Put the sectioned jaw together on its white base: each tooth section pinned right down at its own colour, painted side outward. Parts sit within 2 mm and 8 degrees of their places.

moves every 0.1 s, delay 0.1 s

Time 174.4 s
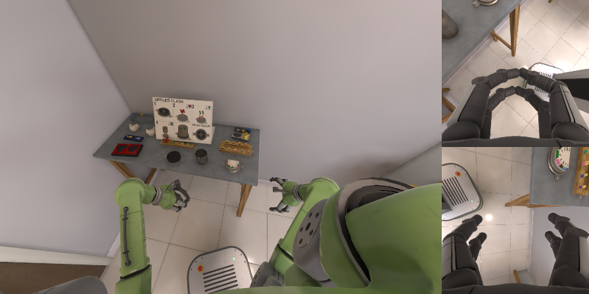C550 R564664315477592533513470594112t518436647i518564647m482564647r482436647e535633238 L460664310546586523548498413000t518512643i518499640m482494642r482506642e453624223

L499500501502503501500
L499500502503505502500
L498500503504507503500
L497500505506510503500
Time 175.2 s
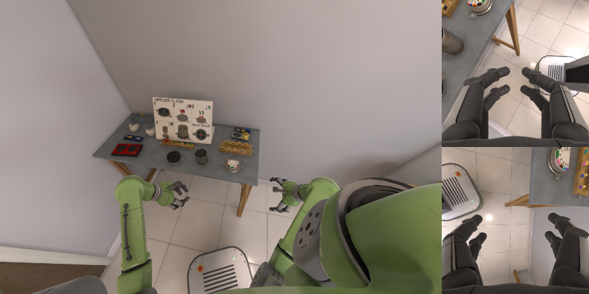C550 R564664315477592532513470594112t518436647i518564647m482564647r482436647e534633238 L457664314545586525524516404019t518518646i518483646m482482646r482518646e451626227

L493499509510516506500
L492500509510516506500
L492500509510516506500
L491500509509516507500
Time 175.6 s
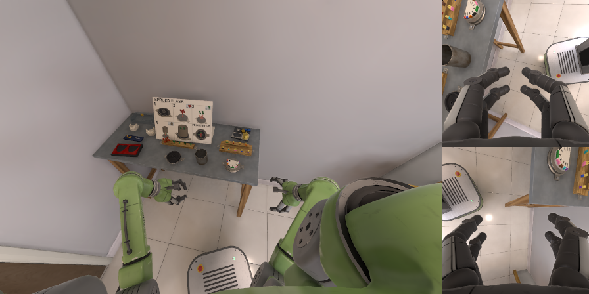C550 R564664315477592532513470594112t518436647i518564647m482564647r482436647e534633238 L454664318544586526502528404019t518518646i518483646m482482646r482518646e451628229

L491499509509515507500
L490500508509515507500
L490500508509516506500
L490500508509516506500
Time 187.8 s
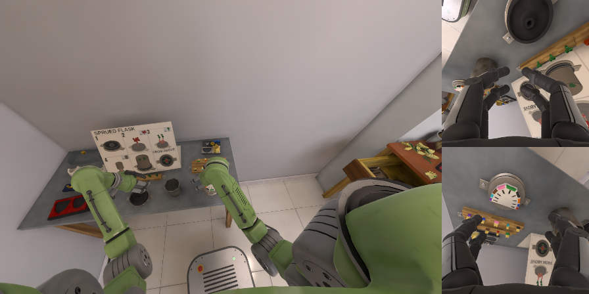C550 R483666335477591535417500445112t518436647i518564647m482564647r482436647e542642259 L407665329524589538419496559019t518518646i518483646m482482646r482518646e437635247

B518501477
hold
hold
hold
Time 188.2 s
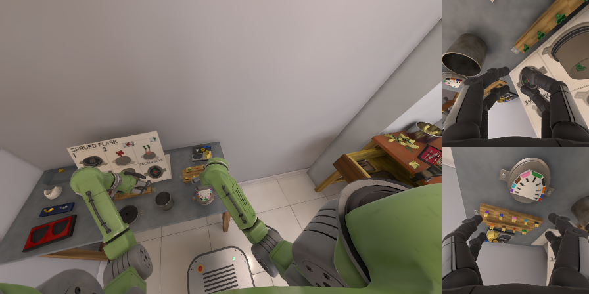C551 R483666334477591534417500445112t518436647i518564647m482564647r482436647e542642257 L407665328524589538419496559019t518518646i518483646m482482646r482518646e437635246

hold
hold
hold
hold
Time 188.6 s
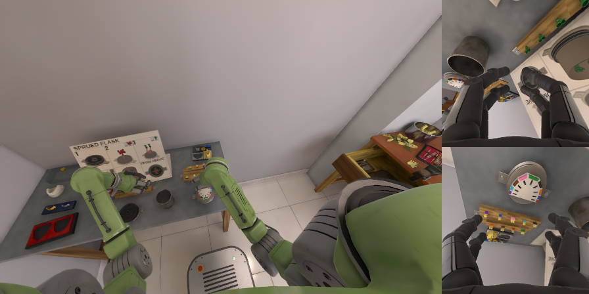C550 R483666336477591535417500445112t518436647i518564647m482564647r482436647e541642261 L407664330524589539419496559019t518518646i518483646m482482646r482518646e436635249

hold
hold
R500500499500496500500t500502500
R499503502500491500500t500507500i500494500m500494500r500506500
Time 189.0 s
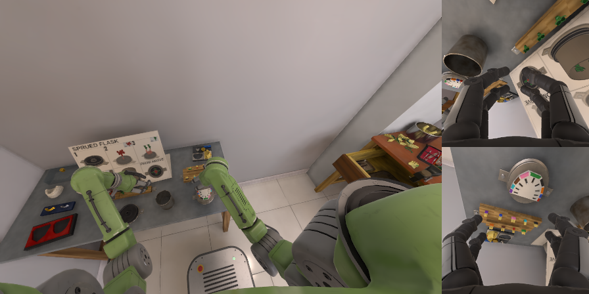C550 R483666336477591535417500445112t518436647i518564647m482564647r482436647e541642260 L407665330524589539419496559019t518518646i518483646m482482646r482518646e437635248

R497506506500486500500t500512500i500489500m500489500r500511500
R495508509500484501500i500489500m500489500r500511500
R493510510501482501500t500507500i500489500m500489500r500511500
R492512511501481501500t500504500i500489500m500489500r500511500
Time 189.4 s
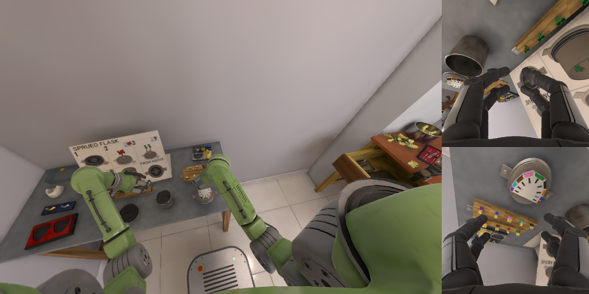C550 R481668338471591530427499431092t518446647i518555647m482555647r482445647e540642262 L407665330524589539419496559019t518518646i518483646m482482646r482518646e436635248

R492512511501481500500t500504500i500489496m500489496r500511496 L501499499
R492512511500482500500t500505500i500489491m500489491r500511491
R492512511500482501500t500507497i500488485m500488485r500512485
R492512511500482501500t500508494i500489487m500489487r500511487
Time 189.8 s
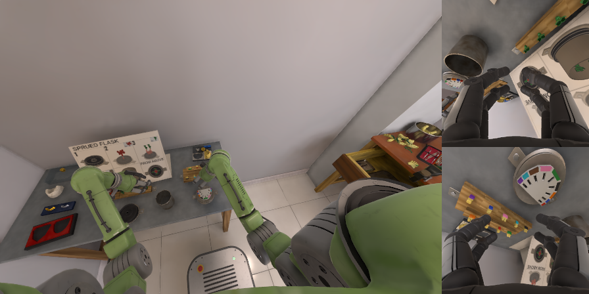C550 R477673343464591522448500415073t518452647i518541643m482541643r482460643e538642267 L407665330524589539419496559019t518518646i518483646m482482646r482518646e436635248

R491508512501481500500t500509491i500490492m500490492r500510492
R491503511501481500500t500509488i500497497m500496497r500503497
R491500511501482501500t500511489i500496499m500496499r500504499
R492500511500482501500t500509493r500502500
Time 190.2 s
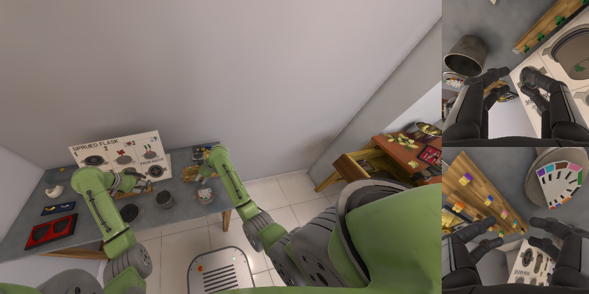C550 R473677347459590512472500404049t518464637i518528631m482528631r482472631e535640275 L407665330524589539419496559019t518518646i518483646m482482646r482518646e436635248

R493505510500482500500t500506500r500502500
R494510509500481500500t500501504i500490497m500490497r500510497
R496514507501481500500t500496500i500499500m500499500r500501500
R497514505501482501500t500501498i500501501m500501501
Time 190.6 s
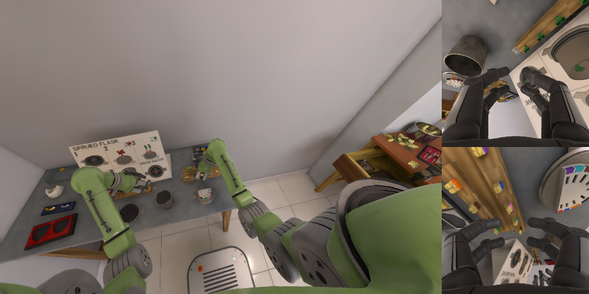C550 R470680351457590500498499400037t518472633i518525630m482525630r482475630e531637284 L407665330524589539419496559019t518518646i518483646m482482646r482518646e437635248

R499512502501485501500t500503497
R500507500500489500500
R501503499500494500500
hold
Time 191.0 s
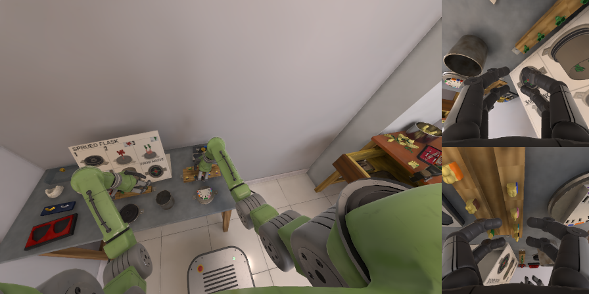C550 R469685353457590491520500402036t518473631i518525631m482525631r482475630e529635289 L407665330524589539419496559019t518518646i518483646m482482646r482518646e437635248

hold
hold
R501502499t500507500i500495500m500495500r500505500
R501505499
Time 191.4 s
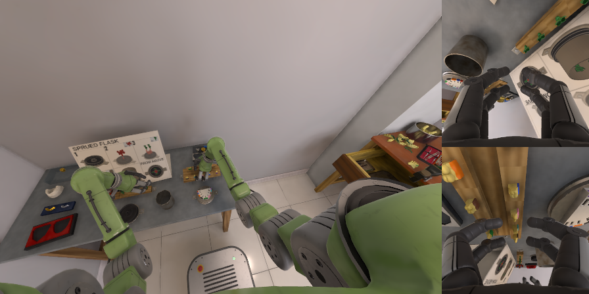C550 R469685353457590490522500402036t518474631i518525631m482525631r482475630e529635289 L407665330524589539419496559019t518518646i518483646m482482646r482518646e437635248

R501506499i500495500m500495500
R501505500i500495500m500495500r500505500
R501503499t500501500i500495500m500495500r500505500
R501501499t500502500i500495500m500495500
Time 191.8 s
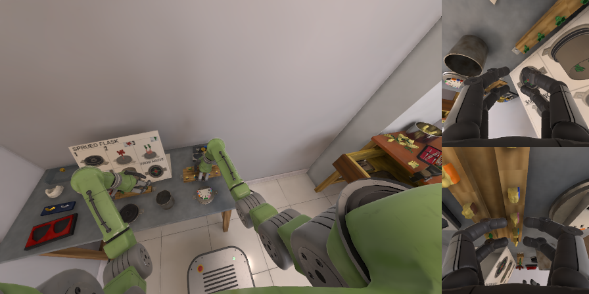C550 R469688353457590490522500402023t518481631i518519631m482519631r482481630e529635289 L407665330524589539419496559019t518518646i518483646m482482646r482518646e437635248

Rt500503500i500495500m500495500r500505500
Rt500504500i500495500m500495500r500505500
Rt500504500i500495500m500495500
Rt500504500i500495500m500495500r500505500
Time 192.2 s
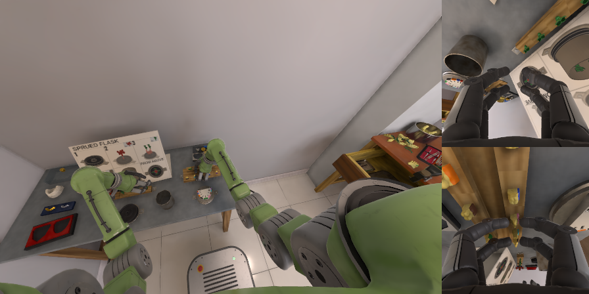C550 R469688353457590490522500402013t518484631i518513631m482513631r482486630e529635289 L407665330524589539419496559019t518518646i518483646m482482646r482518646e437635248

Rt500504500i500495500m500495500r500505500
Rt500504500i500498500m500495500r500505500
Rt500499500i500500499m500495500r500505501
Rt500499499m500496500r500505500
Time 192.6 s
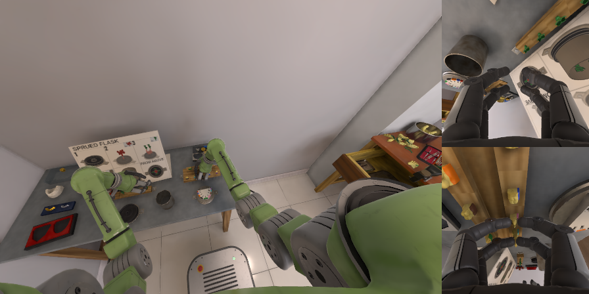C550 R469688353457590490522500402008t518487632i518511632m482508631r482492630e529635289 L407665330524589539419496559019t518518646i518483646m482482646r482518646e437635248

Rt500502498i500495497m500498498r500502498
Rt500504498m500498497
Rm500497498r500502498
Ri500494498
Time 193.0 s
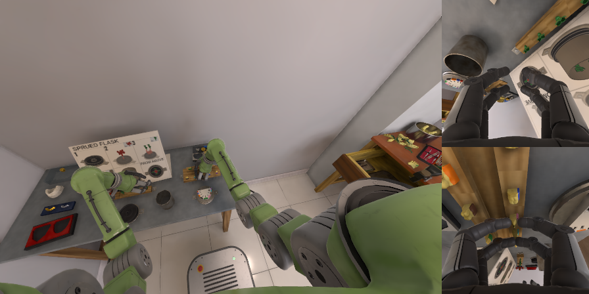C550 R469688353457590490522500402008t518487631i518511631m482506630r482493630e529635289 L407665330524589539419496559019t518518646i518483646m482482646r482518646e437635248

Rm500497499
hold
hold
R500497499r500503498
R500494499t500504498
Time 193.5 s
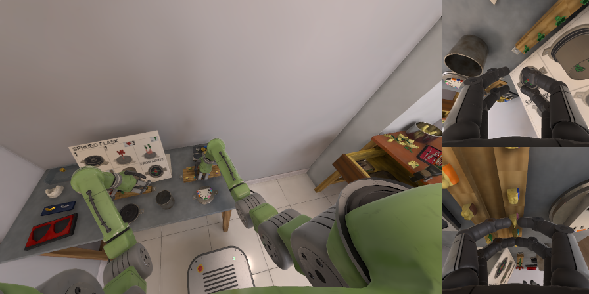C550 R469688353457590490522500402008t518487631i518511631m482506630r482493630e529635289 L407665330524589539419496559019t518518646i518483646m482482646r482518646e437635248

R501490499i500494497m500497498
R501486499
R503482495500496500500
R504479489500492500500i500493496
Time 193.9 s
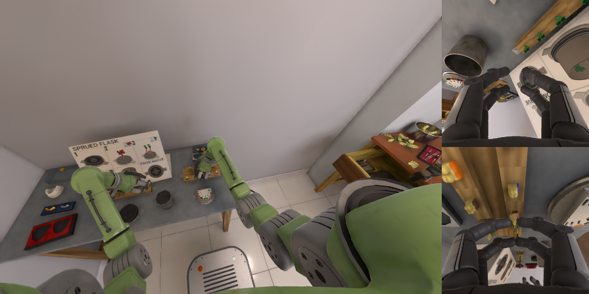C550 R469684352457590490522500402008t518487631i518511631m482506630r482493630e529635289 L407665330524589539419496559019t518518646i518483646m482482646r482518646e437635248

R508481481500487499500
R510483474500484500500r500503498
R513488466500482500500
R514491462500482500500
